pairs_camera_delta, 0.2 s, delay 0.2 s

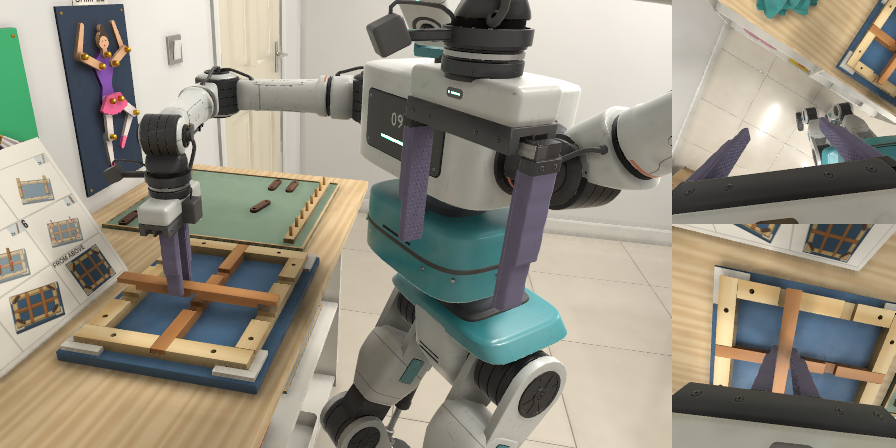R -266 101 888, -3 91 42, 16 -41 90, 23. L 110 31 485, -3 91 41, -46 -38 80, 128. Base. Camera 537, 3 -91 -41

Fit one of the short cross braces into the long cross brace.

R: position x=-4 y=+12 z=-5 rotation rx=-0.6 ry=+2.5 rz=+1.6 grip=-23 | L: position x=+0 y=+0 z=+0 rotation rx=+0.1 ry=+0.0 rz=+0.0 | base forward=+0 left=+0 turn_left=+0.0
